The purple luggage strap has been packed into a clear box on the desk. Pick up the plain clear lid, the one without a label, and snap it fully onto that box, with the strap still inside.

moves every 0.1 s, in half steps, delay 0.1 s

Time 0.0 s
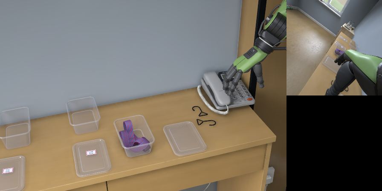C533 R575683534500600500404500472096t515488623i521606624m504606625r487607622e642590581

hold
Rt500499499i500502499
Rt500492497i500509496m500505498r500503499
Rt500484491i500518489m500514492r500510495
Rt500480487i500521486m500516489r500517489
Rt498484487i500516486m500515488r500518487
Rt500491491i500509491m500512489r500511491
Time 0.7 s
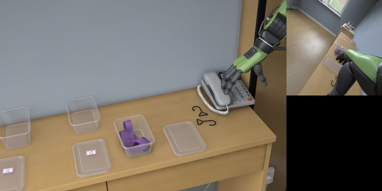C533 R575683534500600500404500472096t515473616i521621616m504618618r487616617e642590581

Rt500496495m500508493r500508493
Rm500504497
Rt500501500i500500501m500500501r500501499
R490492502t500508507i500491508m500491508r500494505
R474478505t500507507i500499501m500499500r500495504
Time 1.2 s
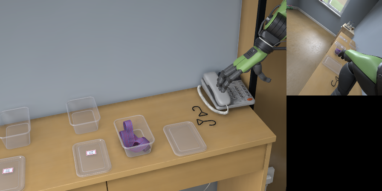C533 R575683534500600500404500472096t515464606i521630607m504630608r487630605e642590581

R453462507t500508505i500495502m500498500r500495504
R434450508503500501500t500501501i500495504m500495504r500495504
R424444506i500496504m500497504
R422442501504500500500t500499501i500497503m500496504
R423442498504500500500t500501501i500498502m500497502
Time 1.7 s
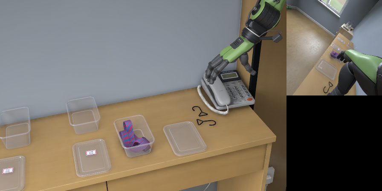C533 R562673536500600501404500472096t515472613i521622614m504623615r487621612e622577586

R422444496505502502500t500502502
R419446493507502501500t500504502i500495502m500498501
R417448490507502501500t501514506i500490504m500495502
R417452483508502503500t500501500i500500499m500500501
R417456479509504505500m500501500
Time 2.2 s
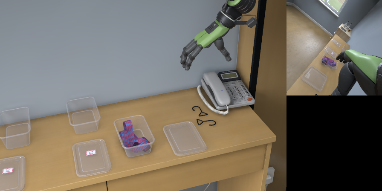C533 R541659536499600506404501473096t515477616i521615617m504619617r487621613e590553578

R430464478
R448474481504502505500
R469484489i500501500
hold
hold
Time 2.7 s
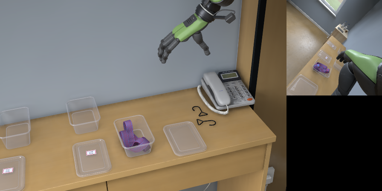C533 R525651531497599511403500475096t515475615i521619615m504620617r487621613e572539562

R502500499
hold
hold
R500502500
R500508500e500508500
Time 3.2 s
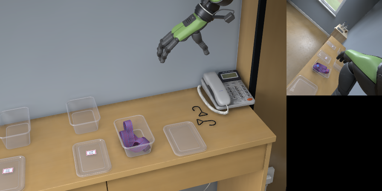C533 R524650531497599511403500475096t515475615i521619616m504620617r487621613e571539561

R500518500e500518500
R500526500e500526500
R500534500e499534498
R500542500e497540497
R500550500e492544492
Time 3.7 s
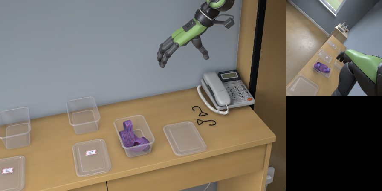C533 R524656531497599511403499475096t515475615i521619616m504620617r487621613e572544562

R499556498e487544486
R499556498e488546488
R500554500e493546494
R500552500e497546497
R502548499e499546498
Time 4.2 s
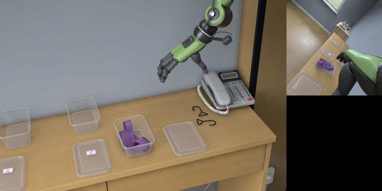C533 R524669531498599512403501476096t515475615i521619616m504620617r487621613e570556560

R501546497e500544500
R499546498e500544500
R500548500e499546498
R500550500e499546498
R500550500e497546497
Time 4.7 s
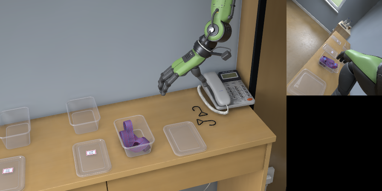C533 R524682531498599512403501476096t515475615i521619616m504620617r487621613e570569560

R500548500e497546497
R499548498e499546498
R499548498e499546498
R500552500e495546493
R500552500e496546495
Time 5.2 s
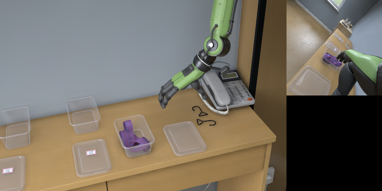C533 R524694531498599512403501476096t515475615i521619616m504620617r487621613e570581560

R500548500e499546498
R499548498e499546498
R500550500e497546497
R500550500e499546498
R500548500e500546500
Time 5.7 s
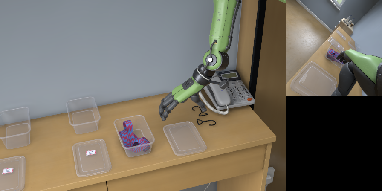C533 R524707531498599512403501476096t515475615i521619616m504620617r487621613e570594559

R501546497e500546500
R501548497e499546498
R500548500e500546500
R500542500e505546507
R500532500e512542512
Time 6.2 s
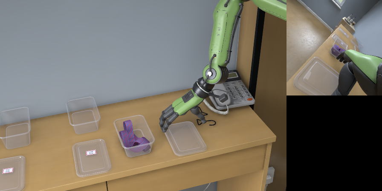C533 R525719531498599512403501476096t515475615i521619616m504620617r487621613e570606560

R500524500e508528508
R500514500e501516502
Re499504498
hold
hold
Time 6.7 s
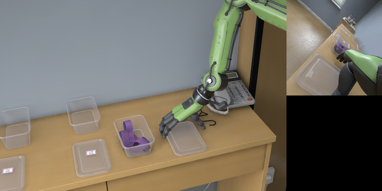C533 R524725531497599511403499475096t515475615i521619616m504620617r487621613e572613561

hold
R501500502
R502502504
R501502508502500499500
hold
hold
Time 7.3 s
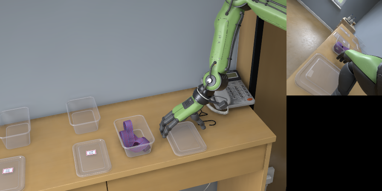C533 R524725532496599512403499475096t515475615i521619616m504620617r487621613e572613562

hold
R502500499
R502510499e499508498
R500524500e499524498
R500534500e500534500
R500530500e501532502
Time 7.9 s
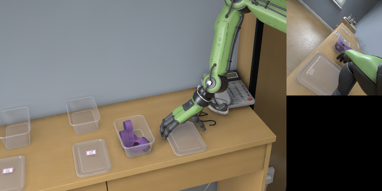C533 R525728532497599512403500475096t515475615i521619616m504620617r487621613e572616562

R500516500e501518502
Re500506500
hold
Rt501499500
hold
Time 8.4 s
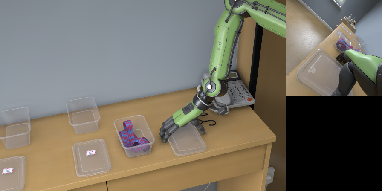C533 R525731532496599512403499475096t515474615i521619616m504620617r487620613e572620562

Rt501502501i500497502m500497502r500496502
Rt500511507i500489508m500489508r500488508
Rt500512507i500488507m500488507
Ri500488506m500486507r500489506
Rt500511505i500490504m500490504
Rt501507503i500496502m501491503
Rm501491503
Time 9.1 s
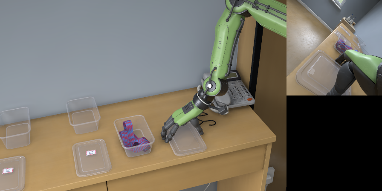C533 R524730532495599512403498475096t514480620i521609623m503614623r487606622e573619563

Rr500500499
hold
Rm500494501
Rt501508503i500496502m500495501r500498501
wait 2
Rr500499500
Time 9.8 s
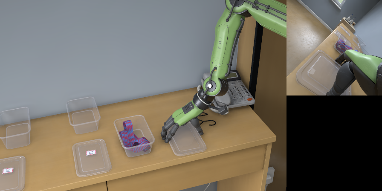C533 R524730532495599512403498475096t514481620i520609623m503614622r487606621e573619563

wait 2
R503508503
R503496503e497488497
R503478501e497472497
R501458502r500499501e501460502
R502444499t500506502r500499500e508454508
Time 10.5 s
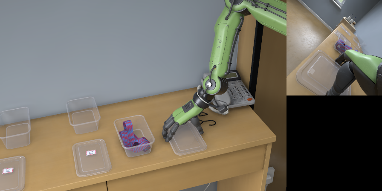C533 R524728532496599512403499475096t515482621i521609623m503610624r487605621e573617563

R502440499e511454511
R500446500e504454505
R500458500e492454492
R500474500e488464488
R500490500e492486492
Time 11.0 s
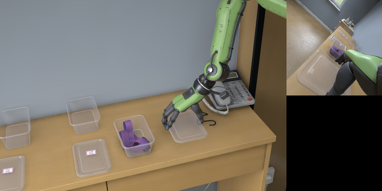C533 R525715532496599511403499475096t515482621i521609623m503610624r487604621e573604563

Re499500498
hold
hold
hold
R479494502
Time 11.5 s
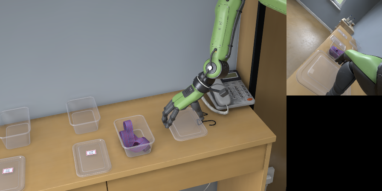C533 R524714532497599512403500475096t515482621i521609623m503610624r487604621e572602562

R455488506501500502500
R432480509501498502500
R416472507
R410464503501498502500
R412458498501498502500
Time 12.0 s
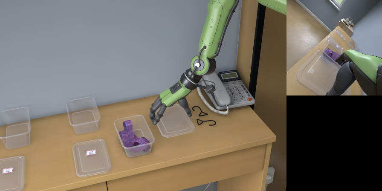C533 R512710534496599512403499474096t515482621i521609623m504610624r487604621e567598555

R414452491501498502500
R418448485501498502500
R421446477501498502500
R426446475501498502500
R444454476501498502500
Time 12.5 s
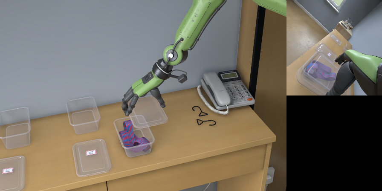C533 R489697532495599513404498473096t515482621i521609623m504610624r487604621e560593541

R464466481
R483482490499500503500
hold
hold
hold
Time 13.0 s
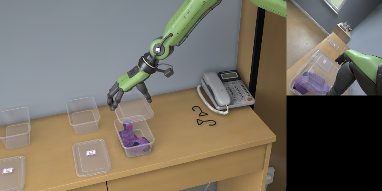C533 R480690528494599512404497472096t515482621i521609623m504610624r487604621e557591535

hold
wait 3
R502502499
R502514499e501516502
R500532500e500534500
R498548501e499548498
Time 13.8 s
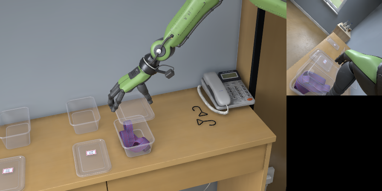C533 R481692528493599512404497472096t515482621i521609623m504610624r487604621e557592535

R497556499e495552493
R499556498e496552495
R500550500e498548496
R500546500e500546500
R498544501e500544500
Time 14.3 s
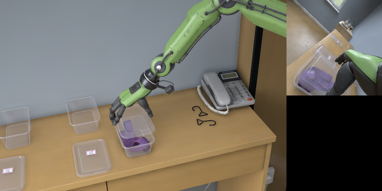C533 R480706528494599513404497472096t515482621i521609623m504610624r487604621e557605534

R498536501e503540503
R500518500e504524505
hold
R502498499
hold
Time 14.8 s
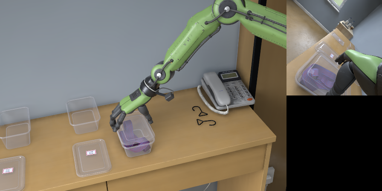C533 R480712528493599512404497472096t515482621i521609623m504610624r487604621e557613535

hold
hold
R500506500
R500508500501500497500
R500508500
